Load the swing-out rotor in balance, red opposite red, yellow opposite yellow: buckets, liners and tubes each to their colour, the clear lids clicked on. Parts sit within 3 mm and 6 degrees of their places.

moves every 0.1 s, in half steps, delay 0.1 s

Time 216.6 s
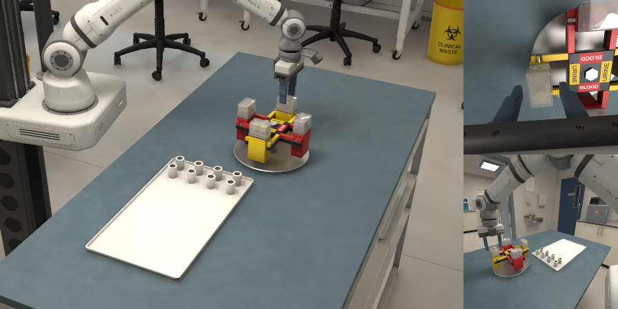C532 R545734712500600500453500412057e460637709

R451414478500500500540
R431426471500500500535
R420440469
R415454465
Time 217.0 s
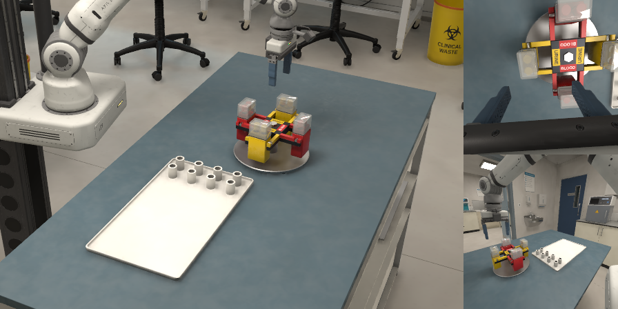C532 R538718709501600500453501412088e449625707

R418464465
R437476473
R460488483
R481496492
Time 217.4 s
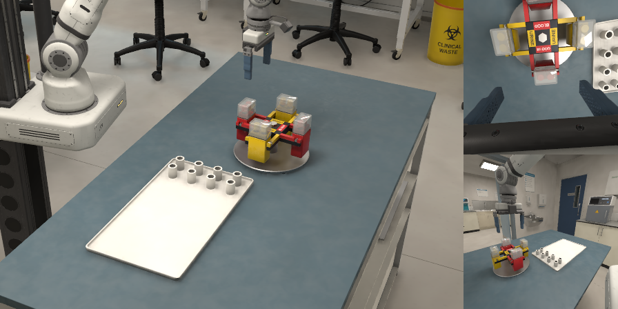C532 R520708701501600500453501412110e434614704

hold
hold
hold
hold
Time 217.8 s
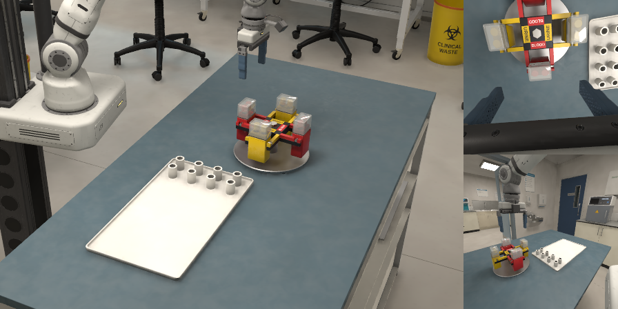C532 R517708700501600500453501412110e432613704

hold
hold
hold
hold
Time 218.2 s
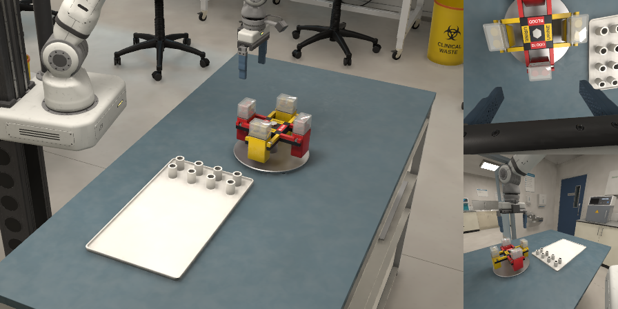C532 R517708700501600500453501412110e432613704

hold
hold
hold
hold
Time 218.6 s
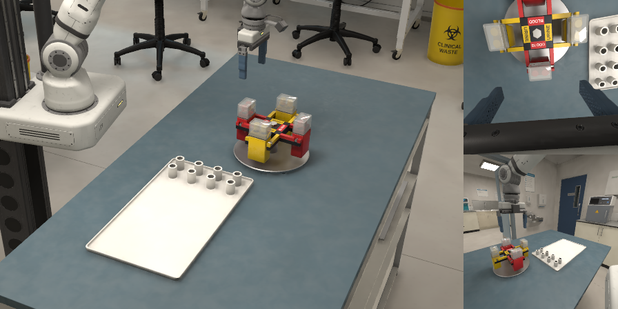C532 R517708700501600500453501412110e432613704

done
